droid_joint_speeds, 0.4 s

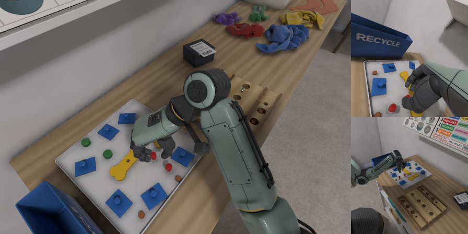R joints 15 16 110 32 -103 -46, 588 -19 104, 0 -1 -100, 71 70 0, 27, tips 19 32 149, 31 78 150, 8 78 150, -13 48 79. Torso joints 609. Base. Camera 362 101 573, 47 -42 -78, -69 -72 -3

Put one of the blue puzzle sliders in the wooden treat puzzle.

[-0.50, -0.04, 0.03, -0.16, 0.15, 0.23, 0.81, 0.001, 0.009, -0.001, 0.000, -0.003, -0.001, 0.000, -0.005, -0.001, 0.000, 0.002, -0.004, 0.000, 0.000, 0.000, 0.000]
